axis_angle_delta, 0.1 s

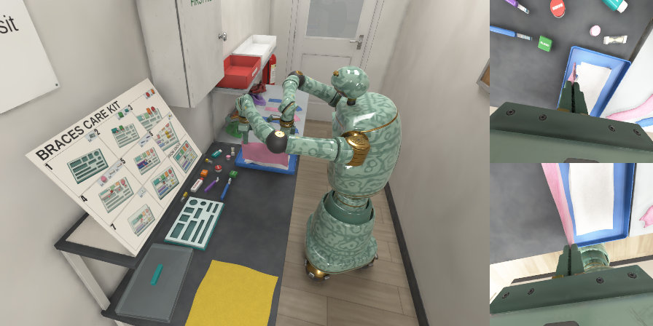R 407 83 166, -1 -1 -100, 1 -100 1, 2. L 605 86 166, -2 -2 -100, 2 -100 2, 2. Base. Camera 337 1198 887, 19 -78 -60, -97 -24 0

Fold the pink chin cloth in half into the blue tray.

right position: 0.0 0.0 0.0; gripper: 0.0
left position: 0.0 0.0 0.0
base: 0.0 0.0 0.0
